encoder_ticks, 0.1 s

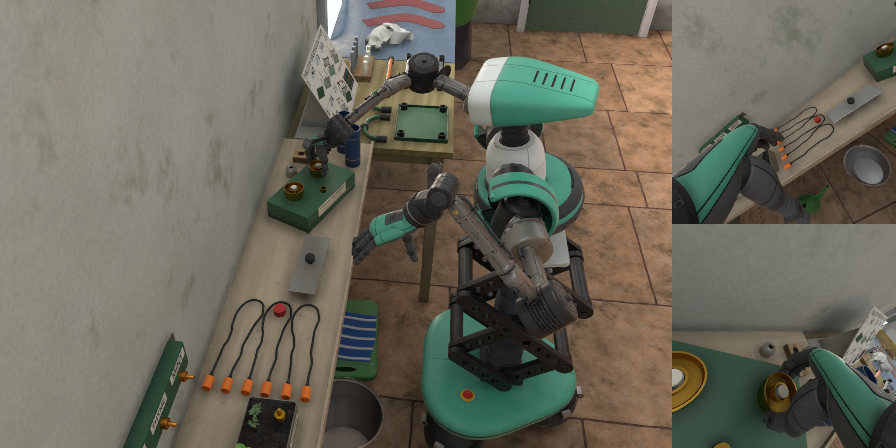R joints 113 36 -107 91 63 -89 105, 611 -197 88, 0 -1 -100, 67 -74 1, 52, tips 19 12 125, 24 80 126, 6 79 125, -10 43 56, -22 42 51. L joints 111 102 -53 117 100 -97 17, 350 428 336, 0 0 -100, -100 1 0, 96, tips 15 12 123, 21 -106 124, 4 -106 125, -13 -107 122, -28 -104 102. Torso joints 197. Base. Camera 289 1436 1316, 12 -74 -66, -99 -15 -2
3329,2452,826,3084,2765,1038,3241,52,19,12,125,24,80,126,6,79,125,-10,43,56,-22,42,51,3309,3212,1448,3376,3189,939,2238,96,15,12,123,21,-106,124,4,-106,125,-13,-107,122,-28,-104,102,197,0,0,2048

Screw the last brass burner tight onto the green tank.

3328,2450,826,3080,2765,1039,3239,38,19,35,121,23,68,124,6,68,123,-10,43,56,-21,41,52,3309,3212,1447,3376,3189,939,2238,96,15,12,123,21,-106,124,4,-106,125,-13,-107,122,-28,-104,102,197,0,0,2048
